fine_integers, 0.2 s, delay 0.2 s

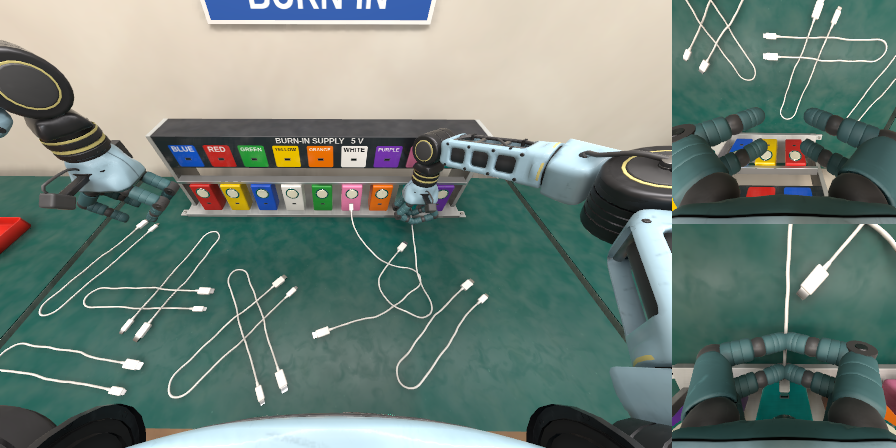R 544 -214 35, -12 -1 -99, 0 100 -1, 0, tips 19 -3 108, 19 6 108, -19 6 109, -19 -5 109. L 407 346 213, 0 0 -100, 0 100 0, 33, tips 19 25 110, 19 -25 110, -19 -25 110, -19 25 110. Base. Head 0 50. Camera 131 1 521, 64 0 -77, 0 -100 0
54414,-21442,3451,-52,-30188,190,0,1857,-316,10754,1857,577,10811,-1857,566,10870,-1857,-527,10873,40676,34556,21252,24,-31400,18,3323,1857,2490,10961,1857,-2454,10963,-1857,-2453,10963,-1857,2459,10961,0,0,0,7,8741

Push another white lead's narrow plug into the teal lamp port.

55154,-21456,3378,-52,-30203,200,0,1857,1075,9467,1857,-1469,8661,-1857,-1482,8618,-1857,1571,8573,40671,34563,21249,25,-31390,28,3355,1857,2473,10998,1857,-2481,10975,-1857,-2481,10975,-1857,2487,10972,7,3,1,-5,8733
